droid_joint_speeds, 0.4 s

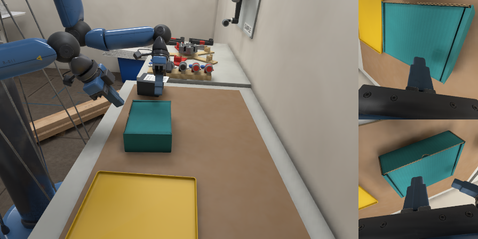R joints -33 -28 127 1 -65 31, 335 -48 164, 46 31 -83, -10 95 30, 0. L joints 1 2 97 37 -97 6, 450 89 144, 1 -59 -81, -2 81 -59, 0. Torso joints 790. Base. Camera 530 -688 512, 1 85 -53, 100 3 5

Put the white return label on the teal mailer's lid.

[0.43, 0.42, -0.19, 0.35, -0.59, -0.40, 1.00, -0.06, 0.06, 0.05, -0.31, -0.13, -0.47, 0.62, 0.000, 0.000, 0.000, 0.000]
